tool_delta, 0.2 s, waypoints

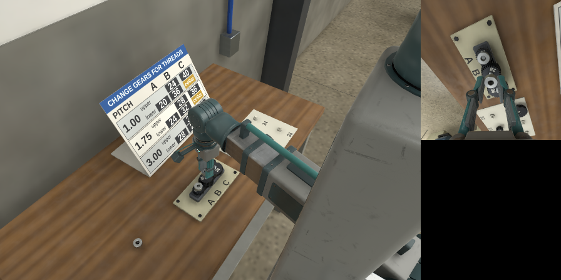R -10 733 556, -1 100 0, -57 0 82, 25. Camera 833, 0 73 68, 100 -1 0

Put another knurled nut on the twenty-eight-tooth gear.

R499500504500499501491
